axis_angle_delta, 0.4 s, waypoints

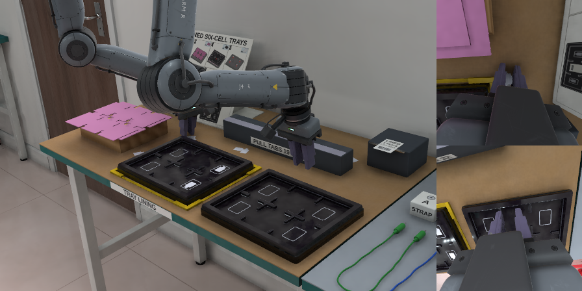R 265 -340 100, 21 0 -98, 0 -100 0, 24. L 338 173 16, 6 27 -96, 98 -21 0, 17. Base. Camera -727 -1087 732, 62 66 -42, 70 -71 -7

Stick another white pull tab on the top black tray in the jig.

right position: 0.0 0.0 0.0
left position: 1.2 -1.4 0.1; rotation: -0.02 0.02 -1.00 16.5
